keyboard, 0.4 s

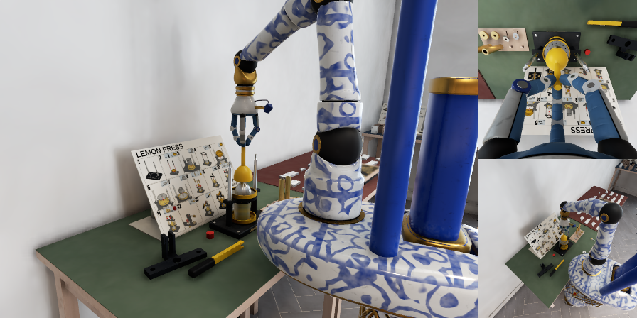R 21 200 1027, 0 100 0, -93 0 -38, 8, tips 0 -11 146, 10 6 146, -11 6 146. Base. Camera 493, 1 24 97, 100 -2 0

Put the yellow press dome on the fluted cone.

> d1 f3 w1 x8
